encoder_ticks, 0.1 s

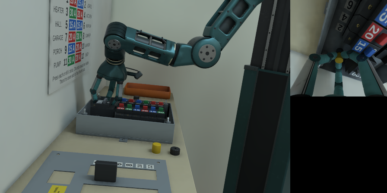R joints 30 23 79 -41 -102 -81, 428 -285 42, 12 -10 -99, 70 71 1, 14, tips 0 -13 150, 13 8 150, -15 8 151. Torso joints 763. Base. Camera 901 513 300, -61 -76 -23, -79 60 10
2387,2311,2950,1581,888,1126,14,0,-13,150,13,8,150,-15,8,151,763,0,0,2048

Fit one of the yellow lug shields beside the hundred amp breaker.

2387,2313,2942,1581,888,1124,27,0,15,132,-22,-13,120,21,-12,121,762,0,0,2048
